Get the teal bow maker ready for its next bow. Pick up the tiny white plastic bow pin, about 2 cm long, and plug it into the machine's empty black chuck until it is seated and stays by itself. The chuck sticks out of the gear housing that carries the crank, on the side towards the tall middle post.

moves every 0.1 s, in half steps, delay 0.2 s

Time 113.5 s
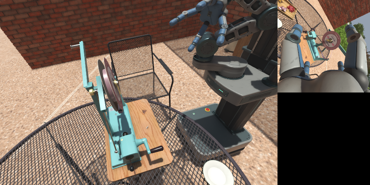C543 R547544374431539439428479567160t500407658i593500658m500593658r407500658e645553420

hold
Ri503500499r497500499
Ri511500495r489500495
Ri518500490r482500490
Ri523500486r477500486
Ri515500490r485500490
Ri514500490r486500490
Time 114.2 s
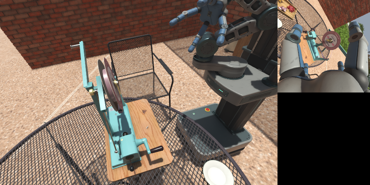C543 R547544374431539439428479567160t500407658i610500649m500593658r390500649e645553420

Ri509500492r491500493
hold
Rt500501500m500499500
R496508499500500498500t500512500i501500499m500488500
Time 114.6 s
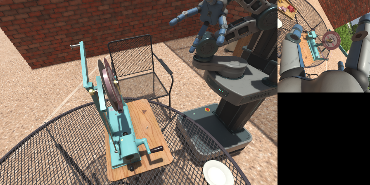C543 R547544374431539439428479567160t500407658i624500639m500593658r377500639e645553420

R491518496503500495500
R481534493506502491500t500511499m500489499
R472550489509504488500t500511499m500490499
R468560488510504484500t500512500m500489500
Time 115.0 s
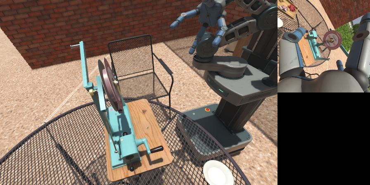C543 R545548373432542440428480566143t500419658i624500638m500581658r376500638e644552418

R466564488513502482500t500512500m500488500
R466564488513504482500t500513500m500488500
R464564487513504481500t500512500m500488500
R464564487511504482500t500512500m500488500
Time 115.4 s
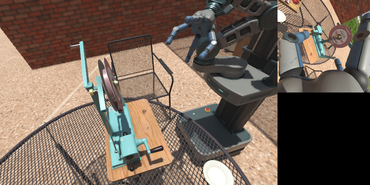C543 R538562371437555445427483567115t500434657i624500638m500568658r376500638e640548409

R464566489511504482500t500512500m500488500
R464564487513504482500t500512500m500488500
R465564485513504482500t500512492m500488500
R466566488513504482500t500512482m500488492
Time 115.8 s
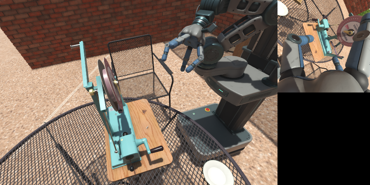C543 R530576368444568452427487567085t500450657i624500638m500554658r376500638e633539401

R466566490513504482500t500513472m500488482
R464564487513504482500t500511479m500488474
R462564487512506484500t500511488m500488477
R462564487512506484500t500510496m500489485
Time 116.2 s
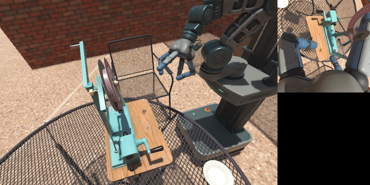C543 R524591365454579459427492568053t500467631i624500638m500539642r376500638e622527398

R464564487512504484500t500506498m500490493
R462564487512504484500t500505500m500491498
R460564486512504484500t500504500m500494499
R460564486510504484500m500495500
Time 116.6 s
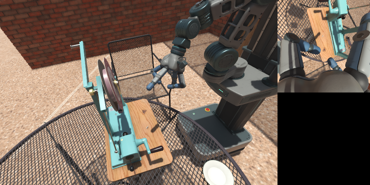C543 R516605363463587468428495569031t500476627i624500638m500526628r376500638e605520397

R460564486510504484500t500501499i499500501m500498499
R464564487512504484500t500503498i496500504m500495497r503500502
R465562485512504484500t500501500i499500501m500498499r500500499
R470552489509504488500t500502499i498500502m500497498r503500502
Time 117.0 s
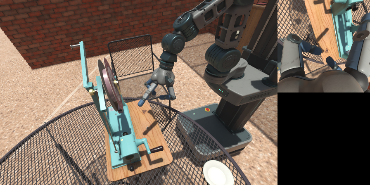C543 R509619360474594476429498570023t500480627i623500639m500521627r377500639e584519392

R477538492506504491500t500499501i502500498m500501501r498500498
R487522495503502495500m500501502r499500500
Rm500501502
Rr499500499
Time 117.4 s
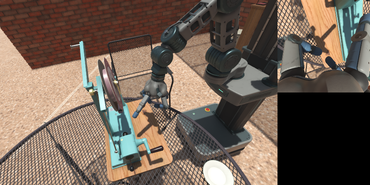C543 R504628359482597482431500572021t500480627i623500639m500520626r377500639e571523388

hold
hold
Ri503500497r497500497
Ri504500495r506500505
Rr513500510
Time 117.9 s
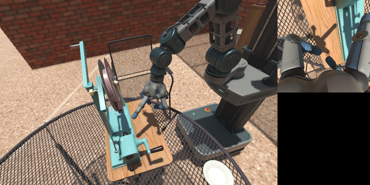C543 R504628359481597482431500572022t500480627i624500638m500521628r375500638e571523388

Ri503500496r513500510
Ri502500498r513500509
Ri499500500r514500509
Ri498500502r514500508
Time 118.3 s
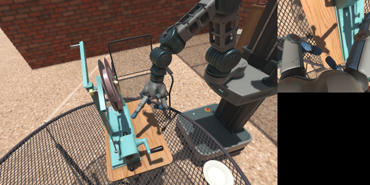C543 R504628359481597482431500572022t500480627i628500634m500521628r387500646e571523388

Rr514500507
Rr515500507
Rr515500506
Rr515500505
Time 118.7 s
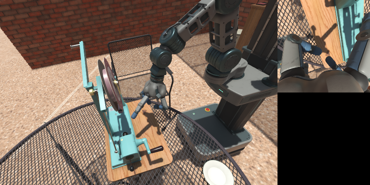C543 R504628359481597482431500572022t500480627i626500636m500521628r405500657e571523388

Rr515500505
Rr516500504
Rr511500502
R500502500r511500502
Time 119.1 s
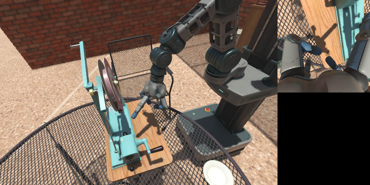C543 R504628359481597482431500572022t500480627i626500636m500521628r420500662e571523388

R498506500r511500501
R497510497r511500501
R495512495r511500501
R497514495500498500500r511500500
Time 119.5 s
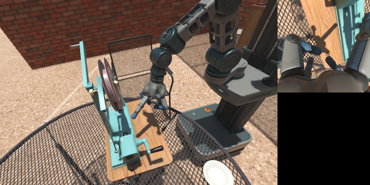C543 R504629358481597482431500572022t500480627i626500636m500521628r434500665e570523388

R497514495r511500500
R497512495r511500500
R495514495r511500499
R495514495r511500499
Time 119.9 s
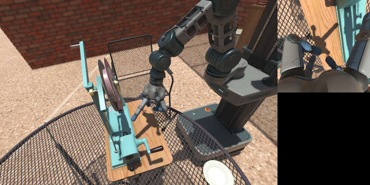C543 R503632357482597482430500571022t500480627i626500636m500521628r447500665e568524387

R497514497500498500500r511500499
R497514495r510500498
R495514495r510500498
R495514495r510500498
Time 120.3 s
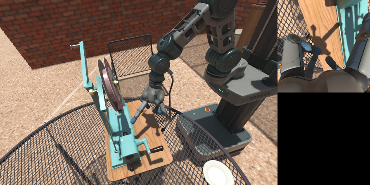C543 R502635357482597482429500571022t500480627i626500636m500521628r460500664e565525386

R497514497r510500497
R497514497r510500497
R497514495500498500500r510500497
R497514495r510500497
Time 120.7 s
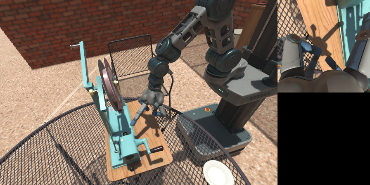C543 R501638355482597482429500571022t500480627i626500636m500521628r473500661e563527385

R495512495r510500496
R495514497r510500496
R495514495r509500496
R497514495r509500495
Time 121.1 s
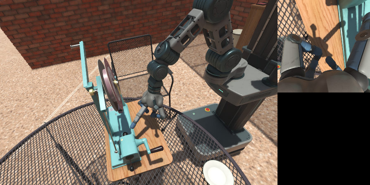C543 R500641354482597482429500570022t500480627i626500636m500521628r484500657e560528384

R497514495r509500495
R497514497500498500500r509500495
R497514497r509500495
R497514497r508500494
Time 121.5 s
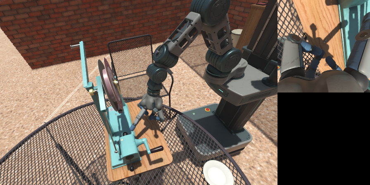C543 R499644353482597482429500570022t500480627i626500636m500521628r494500652e558530383

R497514495r508500494
R497514495r508500494
R497514495r508500494
R497514497r508500493
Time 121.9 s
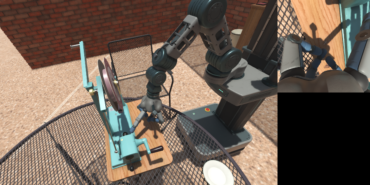C543 R499647353482597482428500570022t500480627i626500636m500521628r503500646e556532382

R497514497r507500493
R497514497r507500493
R497514497r507500493
R497514497r507500493
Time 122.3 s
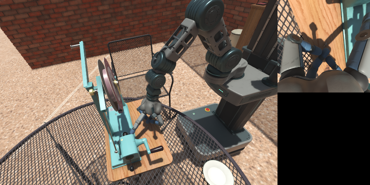C543 R498650352482597482428500570022t500480627i626500636m500521628r512500638e554533381

R497514495r506500492
R499510498r505500494
R499508498r503500495
Rr502500496
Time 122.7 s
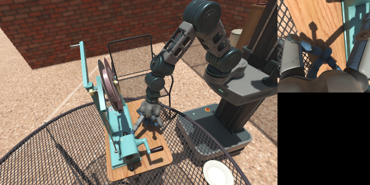C543 R497653351482597482428500570022t500480627i626500636m500521628r521500629e552535380

Rr501500496
Rr501500496
Rr501500496
Rr501500496
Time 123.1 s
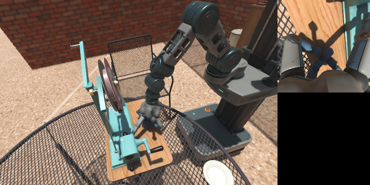C543 R497654351482597482428500570022t500480627i626500636m500521628r523500624e552536379

Rr501500496
Rr501500496
Rr501500496
hold
R496506499r500500497
R491512496r500500497
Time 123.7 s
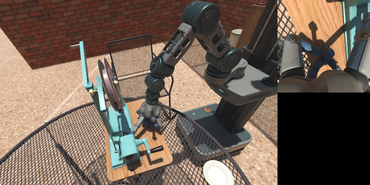C543 R497654351482597482428500570022t500480627i626500636m500521628r524500617e552536379

R489516495r500500497
R491516496r500500496
R492514498
R494512499r500500496
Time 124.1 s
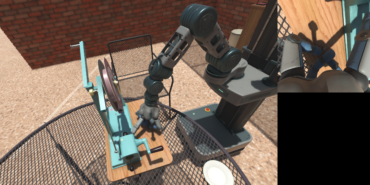C543 R495657350483597482428500570022t500480627i626500636m500521628r524500613e549538379

R498508500r500500496
R500506498r500500496
Rr500500496
R500502500r500500496
